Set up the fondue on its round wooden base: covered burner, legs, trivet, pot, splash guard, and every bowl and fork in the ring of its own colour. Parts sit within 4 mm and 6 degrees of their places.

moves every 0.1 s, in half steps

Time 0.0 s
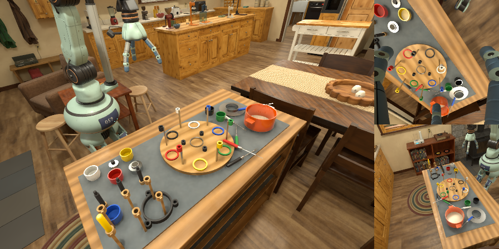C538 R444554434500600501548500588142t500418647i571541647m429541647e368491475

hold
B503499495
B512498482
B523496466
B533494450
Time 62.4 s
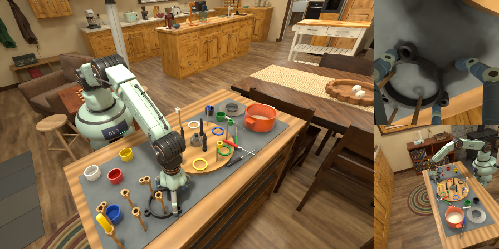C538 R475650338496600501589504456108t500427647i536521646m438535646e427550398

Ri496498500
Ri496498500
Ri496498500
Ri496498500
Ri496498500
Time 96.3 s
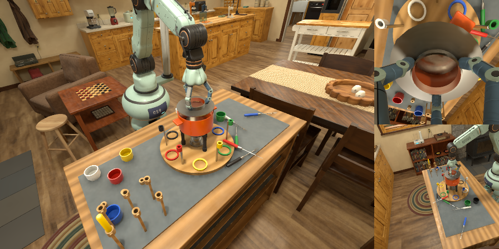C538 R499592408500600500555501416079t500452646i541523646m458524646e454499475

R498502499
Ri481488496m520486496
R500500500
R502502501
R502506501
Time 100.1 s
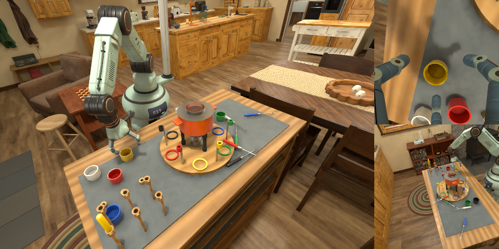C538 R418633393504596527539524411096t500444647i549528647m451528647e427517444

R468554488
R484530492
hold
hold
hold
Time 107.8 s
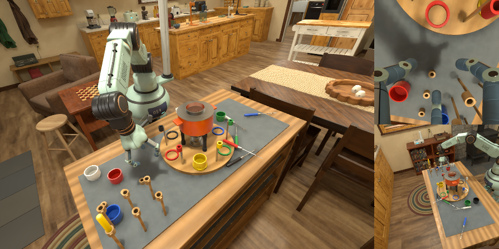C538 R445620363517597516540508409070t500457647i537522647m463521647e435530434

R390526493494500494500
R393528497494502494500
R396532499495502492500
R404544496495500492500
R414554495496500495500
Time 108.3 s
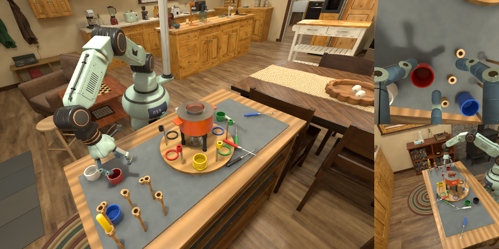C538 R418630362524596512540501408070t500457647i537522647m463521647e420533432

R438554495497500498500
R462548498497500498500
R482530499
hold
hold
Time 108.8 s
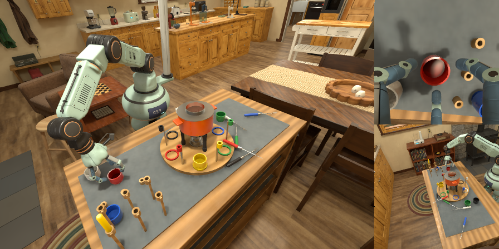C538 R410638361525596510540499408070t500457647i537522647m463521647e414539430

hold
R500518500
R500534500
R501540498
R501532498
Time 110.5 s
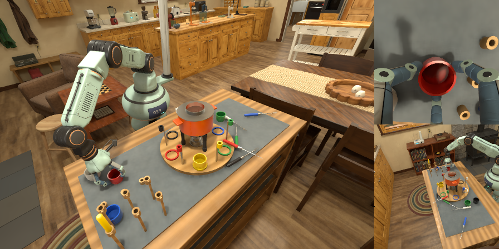C538 R410647361525596510540499408052t500466647i530517647m471517647e414543428

R502496501
R512480503500496500500
R531462507500492500500m517490493
R560460517500488500500
R584468527503482499500
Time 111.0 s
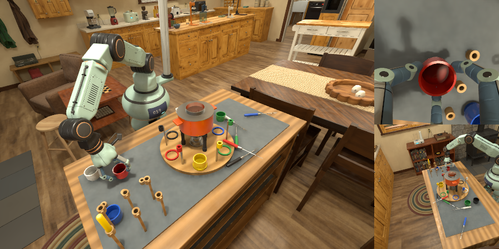C538 R420640364524596512546499411052t500467646i529517647m471517647e418538430

R597480532503480499500
R600490536500482500500
R599496541500486500500
R600496543501486498500
R598494547501486498500
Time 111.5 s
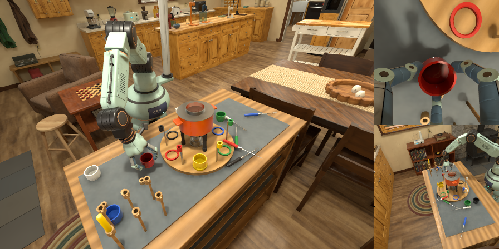C538 R447638374522596516559499419052t500467646i529517647m471517647e433529435

R592490548500486500500
R589488551500488500500
R581490548501488498500
R562502541501490498500
R542514532503492499500
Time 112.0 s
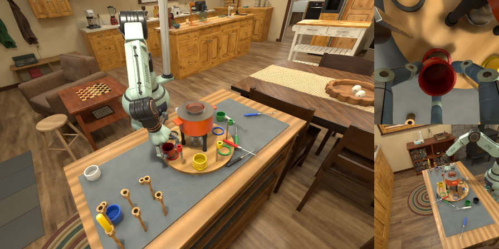C538 R467637387520596518567500426052t500467646i529517647m471517647e444522442

R521512515
R505504503500500500500
hold
hold
R500502500497500501500
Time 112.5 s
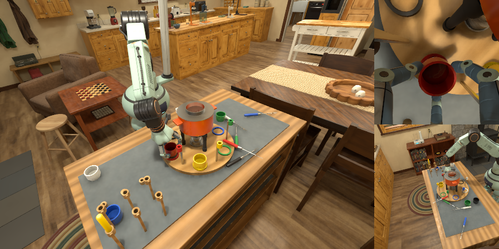C538 R469638388520596518568500427052t500467646i529517647m471517647e446522442

R502508501496500502500
R501510503
R499512502
R498512499
R501512498
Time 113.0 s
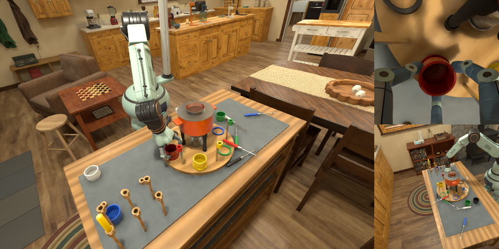C538 R469641388519597517568499427052t500467646i529517647m471517647e446523441

R501508498
hold
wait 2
Rt500507498i491494497m509495497
R499498502t500499500i499500500m501500500
R499496502t500498500i502501500m498501500
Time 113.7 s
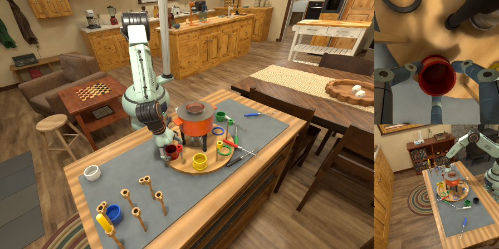C538 R469642388519597517568499427054t500465647i530518647m469517647e446524441

R500492500t500496500i504502500m497502500
R500474500t500492500i507504500m493504500
R498456499i507504500
R485458498499504502500i504502500
R468470495498508503500
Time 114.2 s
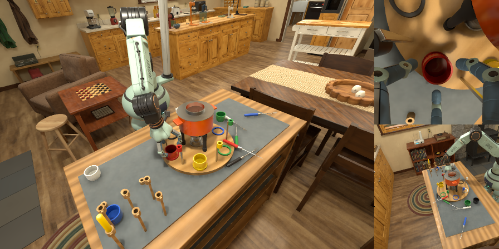C538 R467634387519597516566499425070t500457647i537522647m463521647e445520444

R437482488497512505500
R409490485497516505500
R396492482498518508500
R394494479498516508500
R395500477498514508500
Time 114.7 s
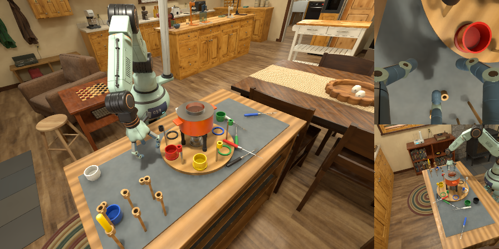C538 R442631383515598511555501417070t500457647i537522647m462521647e435517445

R394506474497514505500
R395508473497514505500
R396508471498514508500
R396506471497518510500
R396502471497522510500
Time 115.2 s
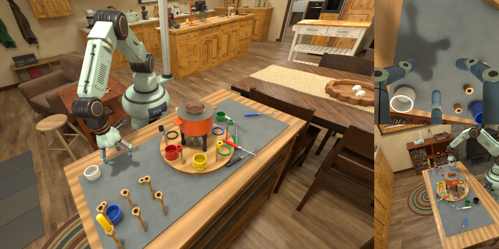C538 R413633375511599507541502409070t500457647i537522647m462521647e423520441

R395498473496526511500
R398496476493528512500
R402502477493530512500
R410512475495528513500
R435526480497520510500
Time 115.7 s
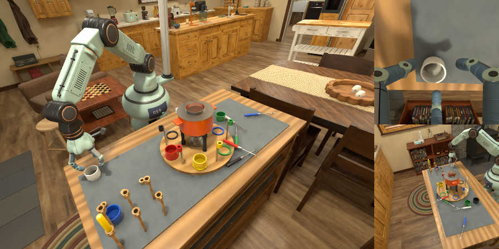C538 R387634369501600501517500401070t500457647i537522647m462522647e412525438

R460532485497510505500
R482522491
R495508497
hold
R502500501
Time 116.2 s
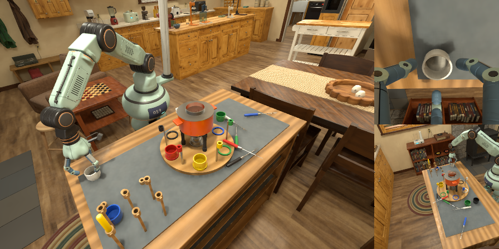C538 R383638367500600500515500401070t500457647i537522647m462522647e409529436

R502502501
R502518501
R502532501
R502538501
R503534499
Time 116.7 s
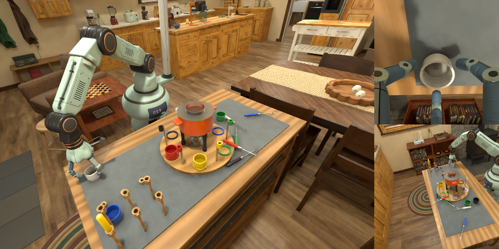C538 R383644367500600500515500401070t500457647i537522647m462522647e409532434

R503520499
R500508500
hold
hold
Rt500506500i495497500m506497500
Rt500512500i489494500m511494500
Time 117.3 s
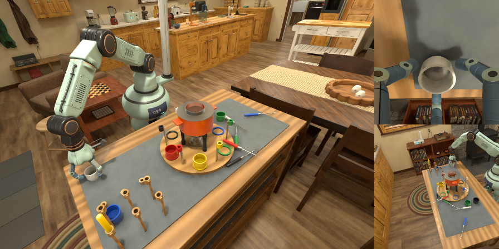C538 R383646367500600500515500401065t500460647i535521647m465520647e409533433

Rt500512500i489494500m511494500
Rt500512500i489494500m511493500
Rt500502499i496497498m504497498
Rt500507497i490493496m511493495
Rt500512495i483490493m517490492
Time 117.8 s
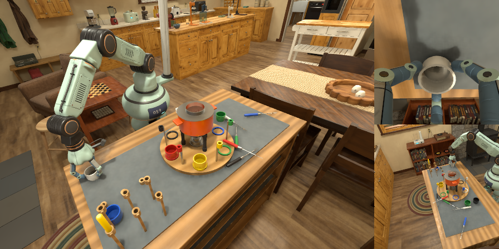C538 R383646367500600500515500401053t500466647i530517647m470517647e409533433

Rt500514495i482490493m518490493
R502496501
R513478505
R528460512500502500500
R550450525
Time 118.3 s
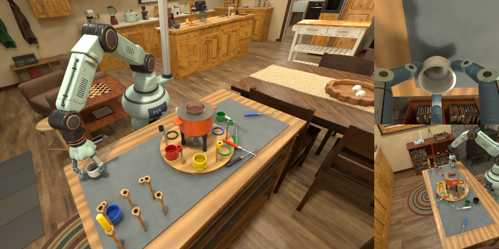C538 R388641369500600499514499401052t500466646i530517647m471517646e411530435

R571448538500502500500
R579450547
R582452554500502500500
R580456557
R578460560503502499500
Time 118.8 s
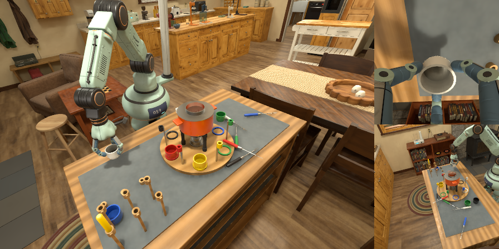C538 R409628383499600499512499401052t500466646i530517647m471517646e423513448

R576464564
R575466570501502498500
R574466572
R572468571
R572468571503502499500
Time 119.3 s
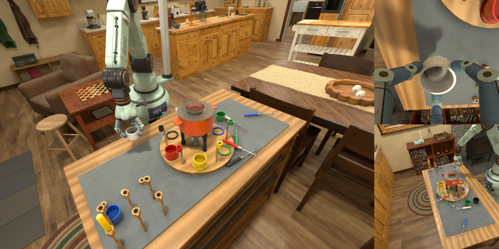C538 R429619402499600499511499401052t500466646i530517647m471517646e433500465

R574468572
R575466570
R574464567501502498500
R576462564i481492493m516490494
R578462560
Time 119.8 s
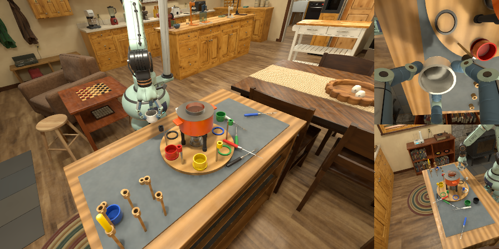C538 R450610420499600499509499400052t500467646i530517647m470517646e438492484

R578458556503502499500
R580454553
R586452547501502498500
R588454541501502498500i483490494m518490494
R591460538
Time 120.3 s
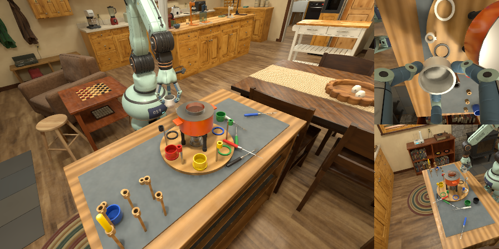C538 R472598433499600499508499400052t500467646i530518647m470517647e437489497

R595470536501502498500
R593496532501504498500
R584526527
R568558519
R550582514
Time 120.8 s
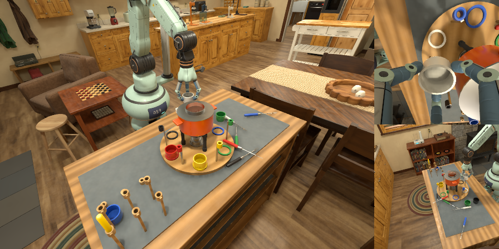C538 R493604440498600500506500400052t500467646i530517647m470517647e444490493

R533598511501502498500
R523604509
R512600507
R506590506
R501582503
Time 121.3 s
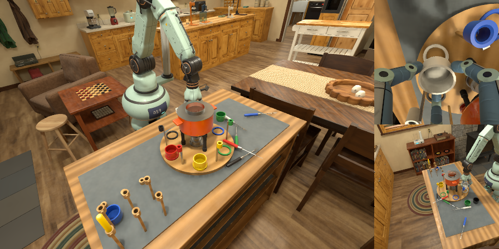C538 R497630443499600500505500400052t500467646i530517647m470517647e458498481

R501572503
R499542502
R499514502
hold
hold
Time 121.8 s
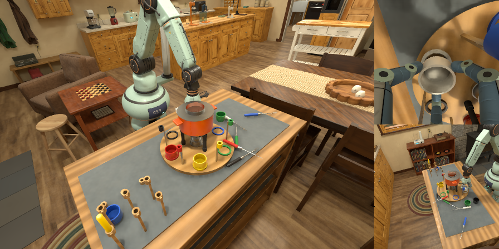C538 R497638443499600500505500400052t500467646i530517647m470517647e464503476

R500502500501500498500
R499508502
R499510502
R500512500
R500514500
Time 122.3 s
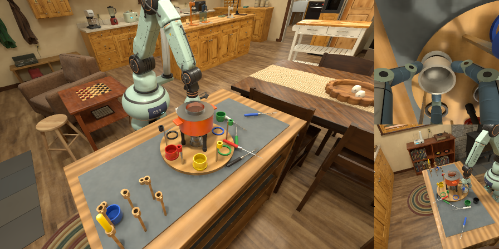C538 R497640443500600500505500400052t500467646i530517647m470517647e464504475

R500514500
Ri483490493m518491494
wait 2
Rt500507498i491495497m509495497
R500498500t500499500i499500500m500499500
Rt500498500i501501500m498501500
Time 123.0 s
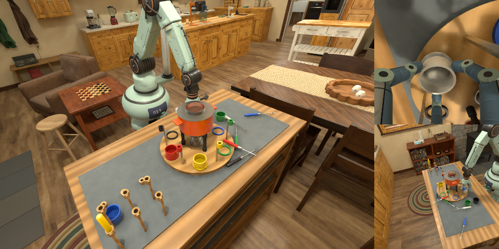C538 R497642443500600500505500400054t500466646i531518647m470518647e465505474

R500492500t500496500i503502500m496502500
R500468500t500492500i507504500m493504500
R500444500
R499434502i504502500m496502500
R499432502502496501500m499501500
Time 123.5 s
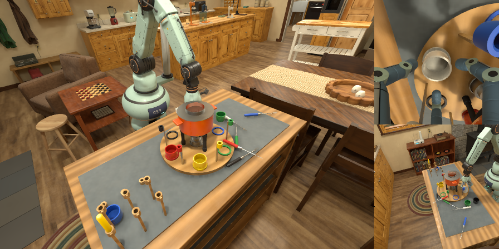C538 R497631443500600500505500400070t500457646i537521647m463521647e460500479

R500428504502494501500
R500426512500490500500
R500444523500486500500
R503472539500480500500
R512508558500474500500
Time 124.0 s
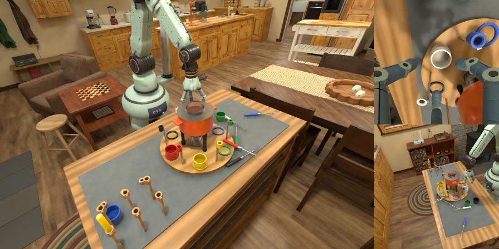C538 R497616448500600500517500401070t500457646i537521647m463522647e451493489

R521530573502470501500
R543534577502468501500
R565528571500468500500
R575532561500470500500
R576542548500472500500
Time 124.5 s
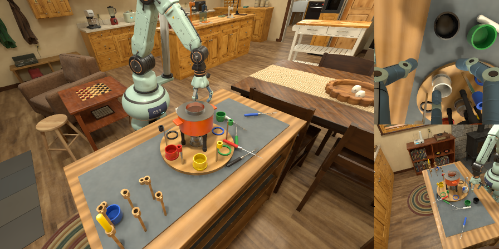C538 R511624467499600500544500410070t500457646i537521647m463522647e460496491

R569552541501474498500
R557556537501476498500
R537550531501482498500
R517540526501486498500
R503520514
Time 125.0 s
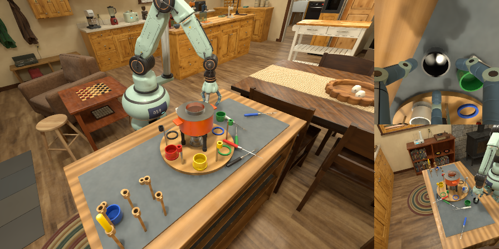C538 R523637476499600500561500421070t500457646i537521647m463522647e476504490

R500506504
hold
hold
R501518498
R500534500
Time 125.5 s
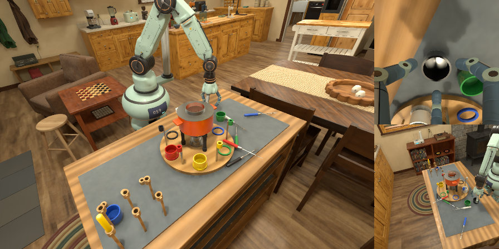C538 R523640477499600500561500421070t500457646i537521647m463522647e477505490

R500540500
R498534499
R498520499
hold
R500500500
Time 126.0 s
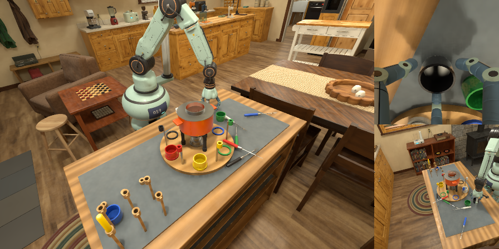C538 R523647477499600500561500421070t500457646i537521647m463522647e482509488

hold
R500500500499500502500t500506500i495497500m505497500
Rt500512500i489494500m511494500
Rt500512500
Rt500512500i489494500m511494500
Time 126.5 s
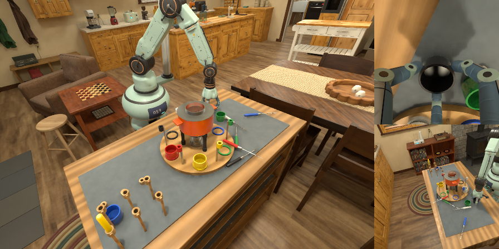C538 R523647477499600499561500421053t500466647i530518647m470517647e482509488

Rt500501499i498499499m502499499
Rt500505498i492495497m508495497
Rt500510496i485491494m514491494
Rt500514496i482489493m518490493
R498496499
R493480491500498500500
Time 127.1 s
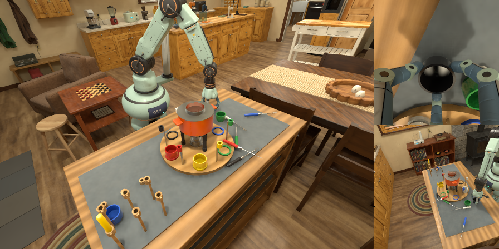C538 R523647477499600499561500421051t500467646i529517647m471517646e482509488

R484462484500494500500t500513496
R466448468500490500500
R449440456500488500500
R436436450500488500500
R430436454500486500500
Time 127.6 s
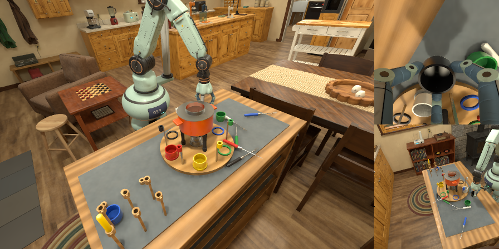C538 R513633468500600500568500427051t500467646i529517647m471517646e467500488

R424438464499486502500
R420440471499488502500
R421438469499490502500
R425438462499490502500
R436438448501490503500
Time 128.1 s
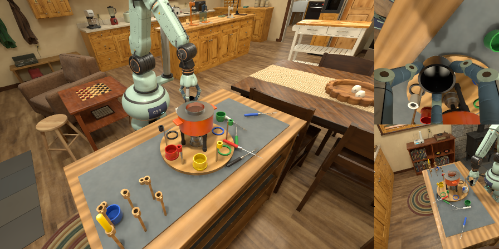C538 R492616458500600499576499435051t500467646i529517647m471517646e445490495

R446440435501492503500
R452442425499492502500
R455450420499492502500
R455466415499490502500
R456490413499490502500
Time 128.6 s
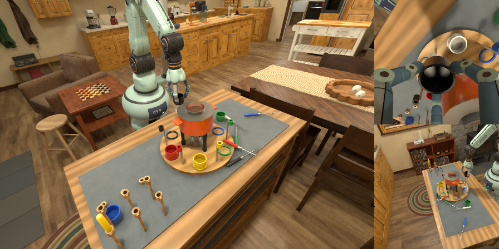C538 R478602439500600500581500442051t500467646i529517647m472517646e439489497

R460522423499488502500
R465554437499488502500
R471580455499490502500
R478596471499492502500
R485598486499492502500
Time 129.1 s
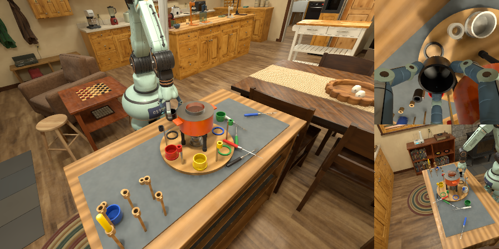C538 R469617424500600501587500450051t500467646i529517647m472517646e445494481

R491592495498492499500
R493584500498494499500
R493574503500496500500
R497542501
R500514500
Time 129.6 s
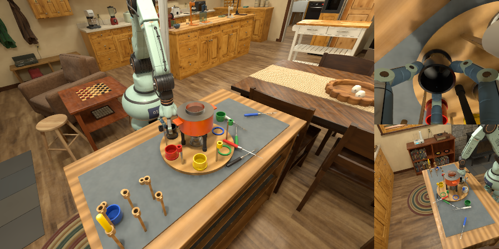C538 R467638423500600501589500454051t500467646i529517647m472517646e450502467

hold
hold
R500502500
R500508500
R499512502
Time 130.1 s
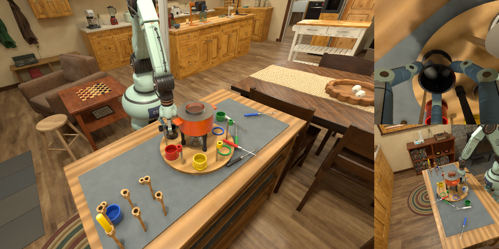C538 R467639424500600500589500454051t500467646i529517647m472517646e451503466

R500512500499500502500
R500512500
R500512500
hold
hold
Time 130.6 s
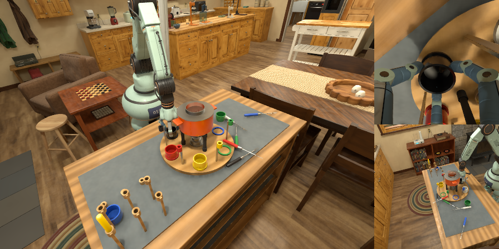C538 R467642424499600500589501454051t500467646i529517647m472517646e452504464

hold
Rt500507498i491494497m508495497
R500498500t500501500i499500500m501500500
Rt500498500i502501500m498501500
R500492500t500496500i503502500m497502500
R500464500t500491500i507504500m492504500
R500436500t500491500i507504500
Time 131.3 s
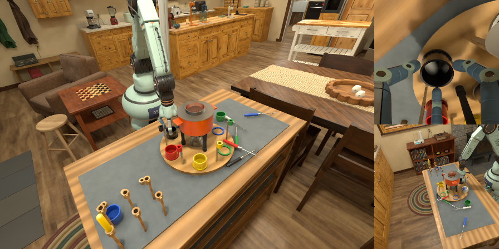C538 R467636423499600500589501454063t500460647i534520647m466520647e451502467

R498422499500498500500t500495500i505503500
R497418493500496500500i502501500m498501500
R491412483499492502500
R487406471498490503500
R477414449496486502500
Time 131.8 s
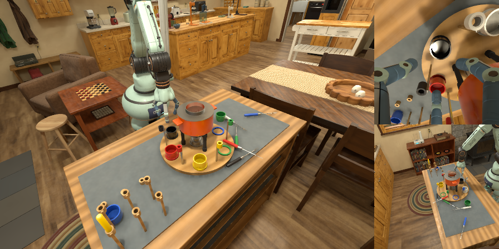C538 R465612419498600498592501460070t500457647i537522647m463521647e443494481

R468434429495482504500
R459460413495480504500
R453486402495478504500
R450504400493480503500
R447510401492482505500
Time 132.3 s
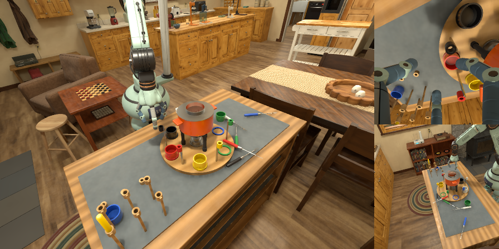C538 R453606395497600493598502478070t500457647i537522647m463521647e441497473

R446510403492482505500
R445510402493482503500
R442508402493484503500
R442506402493482503500
R443504403492480505500
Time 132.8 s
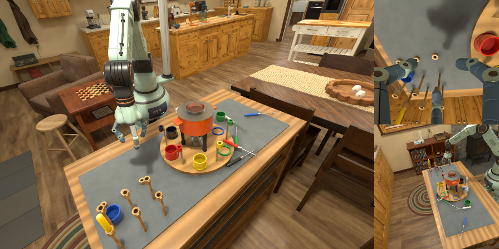C538 R437607368496599488600504495070t500457647i537522647m463521647e437507456

R446506403492480505500
R453510400491476504500
R457516397490472506500
R464526397488470504500
R472540402488468504500
